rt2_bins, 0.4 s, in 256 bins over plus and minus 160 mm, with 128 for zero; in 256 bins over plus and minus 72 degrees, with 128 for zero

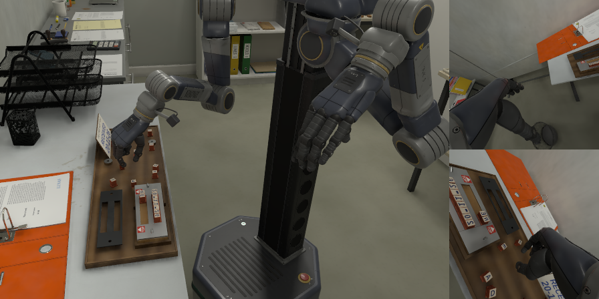R 442 -120 821, -3 -17 -98, 100 4 -4, 11, tips 15 28 124, 15 65 126, 6 43 75, -10 40 66, -21 39 59. L 322 430 1111, 0 0 -100, -100 0 0, 96, tips 15 12 123, 21 -106 124, 4 -106 125, -13 -107 122, -28 -104 102. Base. Camera 810 773 1461, -53 -66 -54, -79 61 4

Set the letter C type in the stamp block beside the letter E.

0 106 48 129 115 125 169 225 128 128 128 128 128 128 128 128 128 128 128 128 128 128 128 128 128 128 128 128 128 0 128 128 128 128 128 128 128 128 128 128 128 128 128 128 128 128 128 128
